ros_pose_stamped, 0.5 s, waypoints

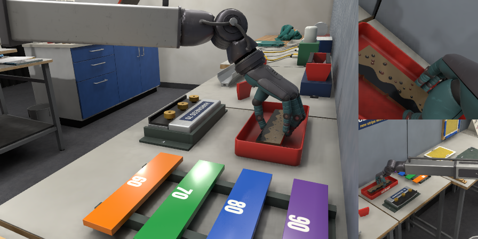R 928 -65 28, -1 0 -100, 86 -51 -1, 40, tips 15 20 122, 21 76 123, 4 75 123, -12 75 120, -28 72 107. Base. Camera 686 -621 262, 5 94 -35, 100 -7 -4
pose: {position: {x: 0.9280, y: -0.0653, z: 0.0282}, orientation: {x: -0.868, y: -0.496, z: 0.003, w: 0.002}}
gripper: {position: 0.0400}
thumb: {thumb_x: 0.0155, thumb_y: 0.0205, thumb_z: 0.1218}
index: {index_x: 0.0210, index_y: 0.0757, index_z: 0.1230}
middle: {middle_x: 0.0042, middle_y: 0.0753, middle_z: 0.1231}
ring: {ring_x: -0.0120, ring_y: 0.0753, ring_z: 0.1197}
little: {little_x: -0.0280, little_y: 0.0721, little_z: 0.1075}
base: {forward: 0.0000, left: 0.0000, turn_left: 0.000}

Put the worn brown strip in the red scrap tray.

pose: {position: {x: 0.9280, y: -0.0649, z: 0.0200}, orientation: {x: -0.868, y: -0.496, z: 0.002, w: 0.002}}
gripper: {position: 0.0424}
thumb: {thumb_x: 0.0154, thumb_y: 0.0193, thumb_z: 0.1218}
index: {index_x: 0.0211, index_y: 0.0767, index_z: 0.1229}
middle: {middle_x: 0.0041, middle_y: 0.0764, middle_z: 0.1231}
ring: {ring_x: -0.0121, ring_y: 0.0762, ring_z: 0.1197}
little: {little_x: -0.0280, little_y: 0.0736, little_z: 0.1075}
